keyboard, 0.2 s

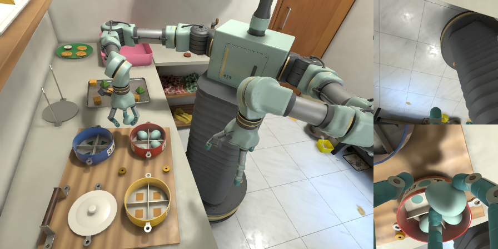R -193 609 636, 0 100 1, 71 -1 70, 49, tips 0 -37 147, 27 15 149, -26 14 148. L 192 495 387, 0 100 0, -87 0 48, 142, tips 0 82 147, 71 -41 147, -71 -41 147. Base. Camera 732, 7 69 72, 99 -10 0

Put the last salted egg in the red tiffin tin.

R> d28 f4 s34 q4 j1 x4
